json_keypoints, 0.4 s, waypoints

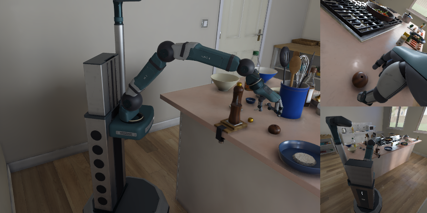R 735 -93 101, 14 24 -96, 86 -50 0, 44, tips 16 7 124, 16 87 126, 6 44 74. Base. Camera 457 -1208 578, -18 90 -41, 98 20 2
{"arm": {"points": [717.8, -121.1, 216.2, 707.3, -76.6, 100.8, 762.2, -108.6, 101.0], "thumb": [15.7, 6.6, 124.3], "index": [15.6, 86.7, 125.6], "middle": [6.5, 43.5, 74.2]}, "base": [0.0, 0.0, 0.000]}

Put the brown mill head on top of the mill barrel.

{"arm": {"points": [764.7, -104.6, 175.1, 738.6, -83.3, 55.6, 799.0, -101.9, 55.9], "thumb": [15.6, 6.7, 124.3], "index": [15.4, 87.1, 125.6], "middle": [6.5, 43.5, 73.6]}}
